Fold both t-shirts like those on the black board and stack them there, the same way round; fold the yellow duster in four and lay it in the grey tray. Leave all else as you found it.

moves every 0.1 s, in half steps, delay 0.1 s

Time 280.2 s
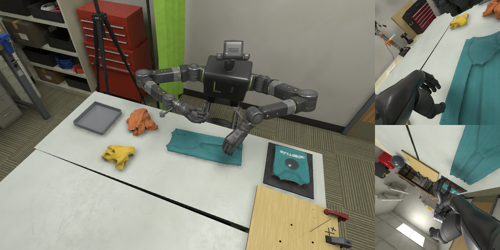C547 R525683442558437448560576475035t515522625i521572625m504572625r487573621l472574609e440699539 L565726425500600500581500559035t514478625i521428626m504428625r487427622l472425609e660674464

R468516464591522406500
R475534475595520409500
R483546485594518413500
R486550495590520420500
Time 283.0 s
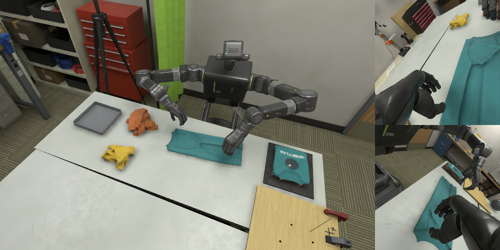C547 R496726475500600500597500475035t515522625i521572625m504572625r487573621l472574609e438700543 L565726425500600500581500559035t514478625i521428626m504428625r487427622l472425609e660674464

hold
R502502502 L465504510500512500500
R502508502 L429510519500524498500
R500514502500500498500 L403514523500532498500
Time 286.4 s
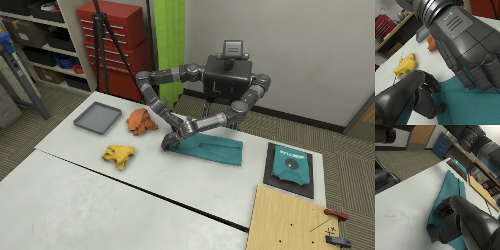C547 R496750475505600499597495476035t515522624i521572625m504572625r487573621l472574609e438708548 L488750443504600499597495475035t515478624i521429625m504428625r487427622l472425609e579699467

R508502500i500495500m500495500l500495500 L510504500t500495500i500504500m500505500r500506500l500505500
R510502498t500505500i500495500m500495500r500495500l500495500 L512504499t500495500i500504500m500505500r500506500l500505500
R508502498i500495500m500495500l500495500 L512504499t500495500i500504500m500505500r500506500l500506500
R508502500t500504500i500495500m500495500r500495500l500495500 L512504499t500495500m500505500r500506500l501506500
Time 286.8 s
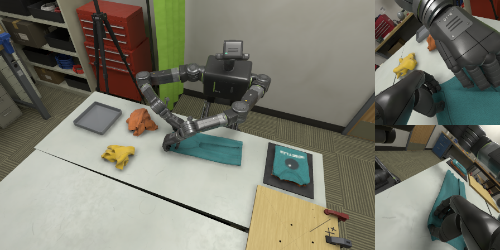C547 R497750475505600499597495476024t515527624i521566625m504566625r487567621l472568609e438708547 L489750443505600499597495475024t515473625i521434625m504434625r487435622l472431610e580699466

R508502500t500504500i500495500m500495500r500495500l501495500 L512504499t500495500i500504500m500505500r500506500l501506500
R510502500t500504500i500495500m500496500r500495500l501495500 L512504499t500495500m500505500r500506500l500506500
R510502498t500505500i500495500m500496500r500495500l500495500 L512504499t500495500i500504500m500505500r500506500l500506500
R508502498t500505500i500495500m500496500r500495500l500495500 L510504498t500495500i500504500m500505500r500506499l500506500
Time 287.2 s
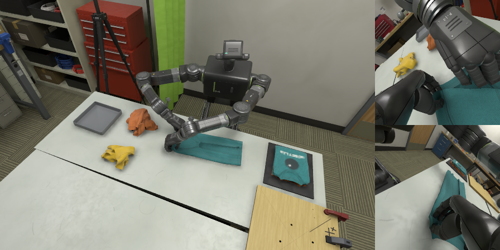C547 R498750474505600499597494475013t515532625i521560625m504560625r487560621l473562609e438708547 L490750443505600499597495475013t515467625i521438625m504441625r487442622l473439610e582699465

R508502500t500505500i500495500m500496501r500495500l500495500 L512504499t500495500i500505500m500505500r500506499l500506500
R508502500t500506500i500495500m500496501r500495500l500495500 L512504499t500494500i500505500m500506500r500506500l500506500
R508502500t501507499i500494499m500495500r500495500l500495500 Lt500494500i500506500m500506500r500505500l500506500
Rt501505499i500494499m500494500r500495500l500495500 Lt500493499i500507499m500507499l500505499
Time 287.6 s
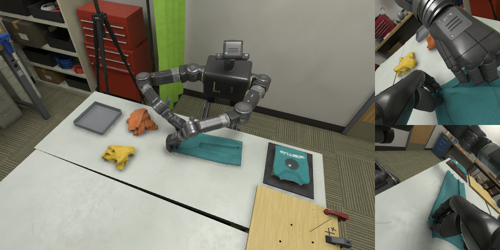C547 R500750474505600499597494476006t514534625i521555626m504555626r487555622l472555609e438709546 L492750443505600499597495475005t515463625i521440626m504446626r487450622l472446610e584699464

Rt501504499i500494499m500494500r500495500l500495500 Lt500497499i500508499m500507499
Ri500494499m500494500r500495500 Li500508499m500503498
Rt501513496m500498498 L506506498t501487496i499506498m501505497
Rt503526492i499490496m501495497 Lt502474491i498511495m501508496
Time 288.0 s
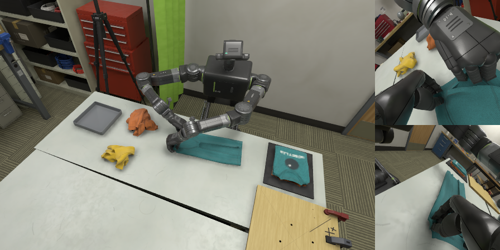C547 R500750474505600498597494476003t514533626i521551626m504550626r487549622l472549609e439709545 L492749443505600499597495475003t515465626i522445626m503449627r487453621l472451609e584699464

Rt504536485i498484493m501492495 Lt504464484i498515492m501511494
Rt505538483i498483492 Lt504463483i499517492m501512494
L504506500
Ri499481491m501490495
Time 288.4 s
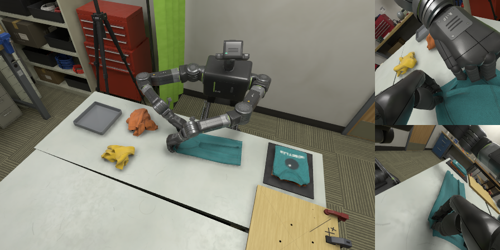C547 R500750474505600498597495476000t514537625i520551626m504551626r487547622l472549609e439709545 L492750443505600499597495475000t515461625i523446626m502448627r487453621l472451609e584699464

Li492514494
Li491513494
R504498500502500502500 L506500500
R508486500502500504500 L510488498502500502500i497517492m503513494
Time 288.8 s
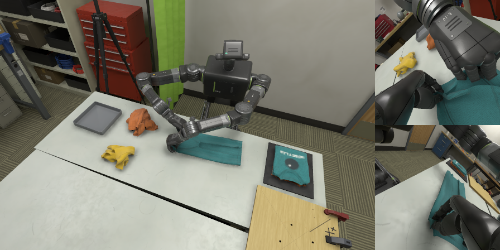C547 R500750474505600498597495476000t514537625i520552626m506551626r487547622l472549609e439709545 L492750443505600499597495475000t514458625i522446626m502448627r487453621l472451609e584699464

R514474499502500506500e503486482 L514474497502500504500
R518464499502500506500 L518464495502498506500
R518460499502500506500 L518460499500500508500
R516462501502500506500 L516462499502500506500
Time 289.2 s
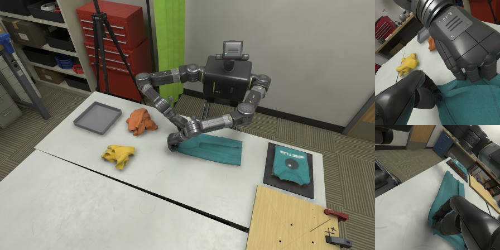C547 R502746473502600500597498476000t514537625i520552626m506551626r487547622l472549609e439707542 L494746442503600500597497475000t513458624i516445626m501448627r487453621l472451609e588698462

R514464499500500506500 L514462499502500506500e516482493
R514464499502500506500 L514464499502500506500
R514464499502500506500 L516464497502500506500
R516462499502500506500 L514464499502500506500
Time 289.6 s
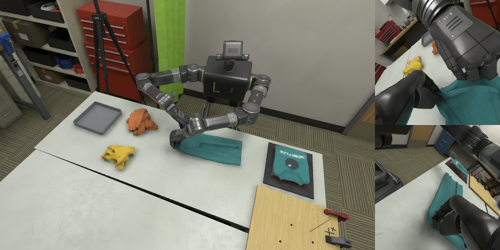C547 R504739473498600500597502476000t514537625i520552626m506551626r487547622l472549609e440704539 L496739441498600500597502475000t513458624i517445626m501448627r487453621l472451609e593694459

R514470499 L512470499502500506500
R508482500
R504494502500500502500
L502498502
